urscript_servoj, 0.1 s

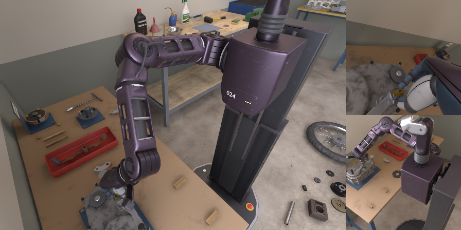R joints 106 8 -136 84 -99 72 -44, 570 -91 966, 4 2 -100, 52 -85 0, 7, tips 13 25 105, 14 52 106, 6 38 53, -8 34 48, -18 34 44. Torso joints 724. Base. Camera 614 199 1490, -52 -54 -66, -72 70 -1
servoj([1.8477, 0.1406, -2.3773, 1.4611, -1.7274, 1.2572, -0.7598])
rq_move(233)
set_thumb([0.013, 0.025, 0.105])
set_index([0.014, 0.052, 0.106])
set_middle([0.006, 0.038, 0.053])
set_ring([-0.008, 0.034, 0.048])
set_little([-0.018, 0.034, 0.044])
set_torso([0.724])
set_base([0.000, 0.000, 0.0000])

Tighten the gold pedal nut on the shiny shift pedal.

servoj([1.8337, 0.3581, -2.2946, 1.6793, -2.1054, 1.0603, -1.0808])
rq_move(216)
set_thumb([0.013, 0.022, 0.105])
set_index([0.014, 0.056, 0.106])
set_middle([0.006, 0.037, 0.057])
set_ring([-0.008, 0.034, 0.051])
set_little([-0.018, 0.033, 0.045])
